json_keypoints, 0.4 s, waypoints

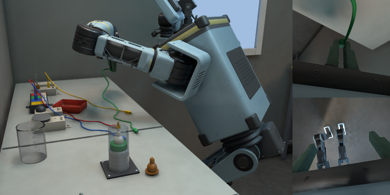R 322 -174 1019, 0 0 -100, 0 -100 0, 110. L 520 28 988, 21 -42 -88, 94 -16 29, 10. Base. Camera -346 1221 1273, 47 -83 -29, -87 -49 1
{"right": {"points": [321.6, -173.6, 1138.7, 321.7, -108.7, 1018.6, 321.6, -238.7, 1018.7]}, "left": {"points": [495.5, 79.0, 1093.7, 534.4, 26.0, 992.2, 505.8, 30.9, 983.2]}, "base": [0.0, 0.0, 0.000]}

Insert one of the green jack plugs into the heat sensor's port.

{"right": {"points": [321.6, -173.7, 1138.8, 321.8, -108.7, 1018.8, 321.7, -238.7, 1018.8]}, "left": {"points": [606.2, -1.4, 1118.8, 651.1, -32.0, 1011.4, 635.6, -21.8, 1003.8]}}
